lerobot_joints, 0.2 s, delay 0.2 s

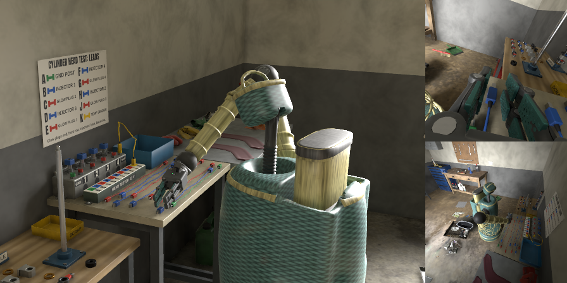R joints 148 33 33 138 55 -34 44, 439 61 842, -20 92 -34, 98 21 0, 28. Torso joints 318. Base. Camera -654 1433 1561, 52 -81 -27, -84 -55 2
{"j1.pos": 147.7, "j2.pos": 33.3, "j3.pos": 32.6, "j4.pos": 138.4, "j5.pos": 54.8, "j6.pos": -34.3, "j7.pos": 44.0, "grip.pos": 25, "t1.pos": 318.5, "forward.pos": 0.0, "left.pos": 0.0, "turn_left.pos": 0.0}

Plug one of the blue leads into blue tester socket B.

{"j1.pos": 146.4, "j2.pos": 33.5, "j3.pos": 32.9, "j4.pos": 138.6, "j5.pos": 55.1, "j6.pos": -33.3, "j7.pos": 42.6, "grip.pos": 25, "t1.pos": 318.5, "forward.pos": 0.0, "left.pos": 0.0, "turn_left.pos": 0.0}
